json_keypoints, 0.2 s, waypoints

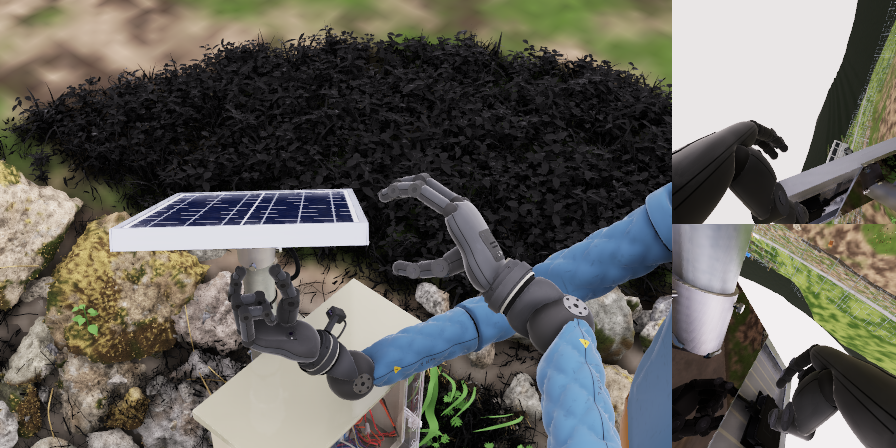R 667 -180 1536, 9 -10 99, 99 10 -7, 16, tips 17 24 123, 25 68 125, 6 44 75, -13 40 67. L 486 -131 1653, 86 -41 -31, -2 58 -82, 75, tips 17 -1 123, 28 -92 125, 6 -93 125, -17 -93 121. Camera 603 684 2398, -3 -74 -67, -100 6 -1
{"right": {"points": [657.0, -167.3, 1417.5, 649.4, -181.5, 1537.7, 685.0, -177.8, 1535.1], "thumb": [17.0, 23.8, 123.4], "index": [25.5, 68.4, 124.7], "middle": [5.6, 44.0, 75.0], "ring": [-13.1, 40.0, 66.9]}, "left": {"points": [382.5, -81.8, 1690.1, 484.6, -103.3, 1614.3, 486.6, -158.0, 1691.5], "thumb": [17.0, -1.4, 123.2], "index": [27.7, -92.4, 125.1], "middle": [5.6, -92.7, 124.6], "ring": [-16.7, -92.8, 121.0]}}

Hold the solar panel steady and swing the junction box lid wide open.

{"right": {"points": [658.2, -159.2, 1422.6, 648.3, -181.5, 1541.5, 684.2, -177.6, 1539.7], "thumb": [17.0, 23.5, 123.5], "index": [25.3, 68.6, 124.8], "middle": [5.6, 44.0, 74.3], "ring": [-13.1, 40.0, 66.2]}, "left": {"points": [387.9, -82.0, 1683.3, 491.4, -106.5, 1610.4, 489.9, -160.8, 1687.4], "thumb": [17.1, -1.3, 123.2], "index": [27.3, -92.4, 125.1], "middle": [5.6, -92.9, 124.6], "ring": [-17.0, -92.6, 121.0]}}
